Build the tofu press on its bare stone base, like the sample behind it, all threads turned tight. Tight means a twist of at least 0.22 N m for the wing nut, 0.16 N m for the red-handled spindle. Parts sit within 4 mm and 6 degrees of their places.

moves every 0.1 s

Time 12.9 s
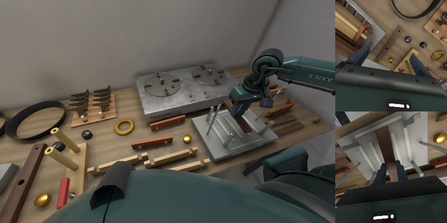C548 R569601337500600501403500477027e625539286 L366574299500600500580501560110e368524224 E482548

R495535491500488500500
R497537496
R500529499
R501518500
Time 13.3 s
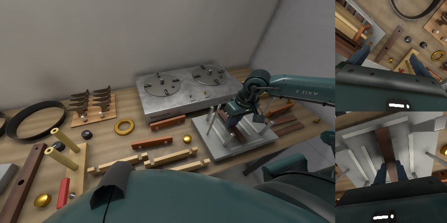C548 R568615335500600501405500470027e624540287 L366574299500600500580501560110e368524224 E482548

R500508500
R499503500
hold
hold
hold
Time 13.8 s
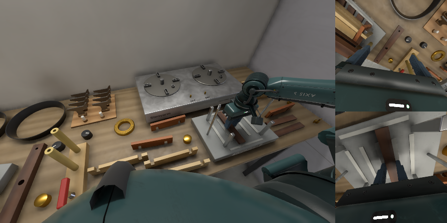C548 R568617335500600501405500470027e623540288 L366574299500600500580501560110e368524224 E482548

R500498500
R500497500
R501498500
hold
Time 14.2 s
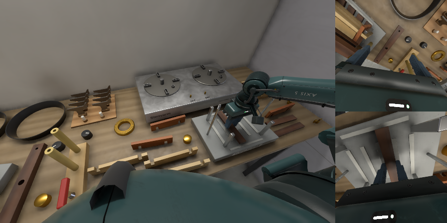C548 R568616335500600501405500470027e624540287 L366574299500600500580501560110e368524224 E482548

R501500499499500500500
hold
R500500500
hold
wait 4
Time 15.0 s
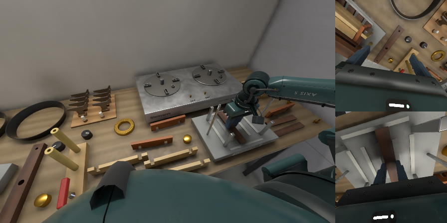C548 R568616335500600500405500470027e624540288 L366574299500600500580501560110e368524224 E482548

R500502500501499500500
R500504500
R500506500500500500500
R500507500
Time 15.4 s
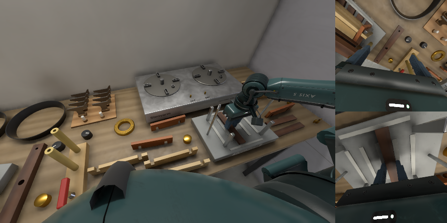C548 R568618335500600500405500470027e624540288 L366574299500600500580501560110e368524224 E482548

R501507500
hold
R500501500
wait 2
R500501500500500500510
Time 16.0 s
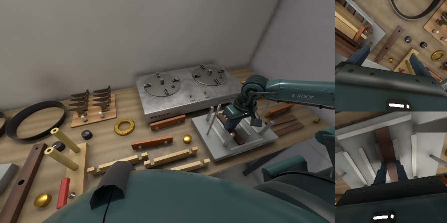C548 R568619335500600500405500470027e623541288 L366574299500600500580501560110e368524224 E482548

R500501500500500500507
hold
hold
R500497500
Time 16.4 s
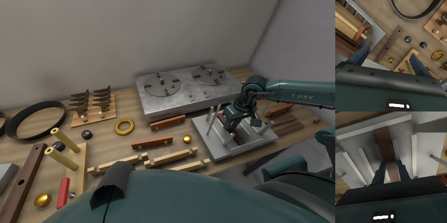C548 R568619335500600500405500470034e623541288 L366574299500600500580501560110e368524224 E482548

R500491500
R500480500
R502467500500501500500
R506461498499506500503
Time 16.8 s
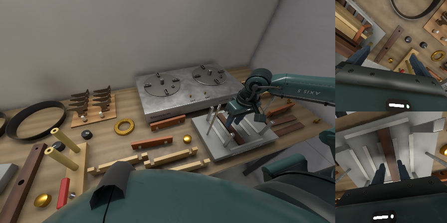C548 R569611335500600500405500470034e624540286 L366574299500600500580501560110e368524224 E482548

R512462495498513500500
R519468492497518499500
R526475490496519499500
R532483489496519500500e508507473 Le500499500
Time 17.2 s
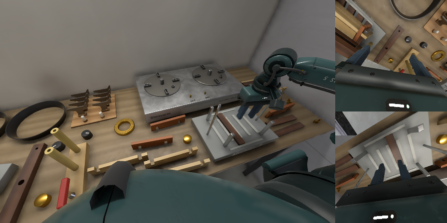C548 R576597332500600497400500493037e627540278 L366574299500600500580501560110e369524224 E482548

R536490488497519500500
R537495487497519500500
R538498487496519500500
R538499490497519500500
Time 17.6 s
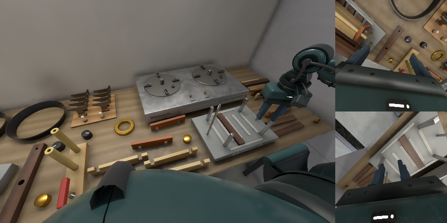C548 R592594326498600492402500521037e630543265 L366574299500600500580500560110e368524224 E482548

R539498494497519501500
R539498498497519501500e501505485
R538498503497518501500e500505494
R537498509497518501500e500501501
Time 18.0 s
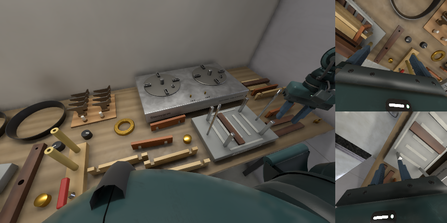C548 R609593325493599489412499547037e631545258 L366574299500600500580501560110e368523224 E482548

R536497515497519501500e499499510
R534498519497519501500
R531498523498519501500
R529499526498519502500
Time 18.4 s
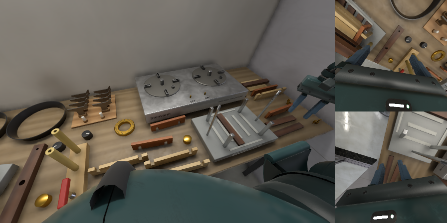C548 R623592333487598487429500570037e630544264 L366575299500600500580501560110e368524224 E482548

R528499528499519502500
R527503527498519502500
R526509526498519502500
R523518524499519502500
